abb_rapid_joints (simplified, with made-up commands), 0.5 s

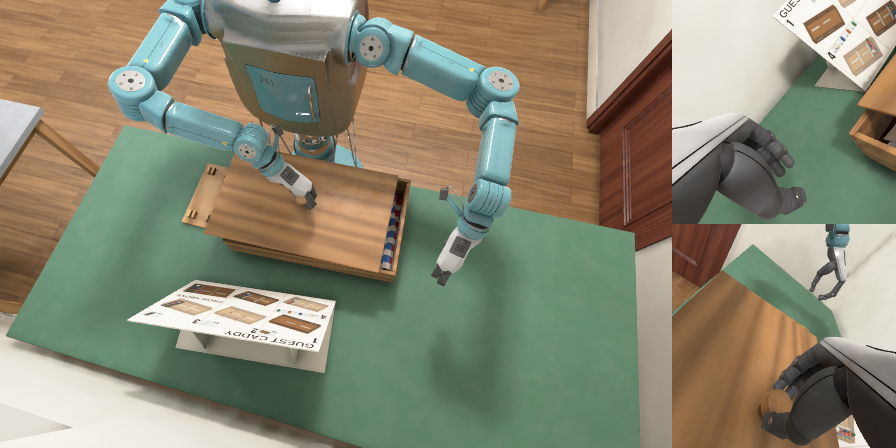R joints 103 6 -104 99 74 -42 31, 406 136 151, 0 1 -100, 31 95 1, 26, tips 14 26 124, 21 66 126, 3 67 125. L joints 36 81 -25 86 90 -55 -12, 502 530 171, 2 -1 -100, -98 17 -3, 25, tips 15 -27 124, 21 -67 125, 4 -67 125. Torso joints 294. Base. Camera 797 388 1063, -35 -14 -93, -29 96 -4
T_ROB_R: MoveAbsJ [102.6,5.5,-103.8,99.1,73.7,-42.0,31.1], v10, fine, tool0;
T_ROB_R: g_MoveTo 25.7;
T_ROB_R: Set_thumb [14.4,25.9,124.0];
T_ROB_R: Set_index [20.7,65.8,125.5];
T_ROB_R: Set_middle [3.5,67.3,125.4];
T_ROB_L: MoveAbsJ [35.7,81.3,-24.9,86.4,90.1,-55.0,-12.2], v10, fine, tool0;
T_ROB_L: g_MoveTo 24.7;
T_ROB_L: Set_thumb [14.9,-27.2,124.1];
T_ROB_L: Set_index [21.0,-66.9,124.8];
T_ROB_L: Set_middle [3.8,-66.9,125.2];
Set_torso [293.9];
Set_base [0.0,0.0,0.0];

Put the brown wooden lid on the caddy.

T_ROB_R: MoveAbsJ [101.2,-0.4,-102.6,92.5,75.6,-42.3,28.6], v80, fine, tool0;
T_ROB_R: g_MoveTo 10.6;
T_ROB_R: Set_thumb [16.7,54.8,113.2];
T_ROB_R: Set_index [20.4,47.0,118.2];
T_ROB_R: Set_middle [5.1,56.3,121.4];
T_ROB_L: MoveAbsJ [35.5,81.5,-24.8,86.5,90.2,-54.8,-12.2], v10, fine, tool0;
T_ROB_L: g_MoveTo 24.6;
T_ROB_L: Set_thumb [14.9,-27.3,124.2];
T_ROB_L: Set_index [20.5,-66.6,125.0];
T_ROB_L: Set_middle [3.8,-66.9,125.0];
Set_base [0.0,0.1,0.0];
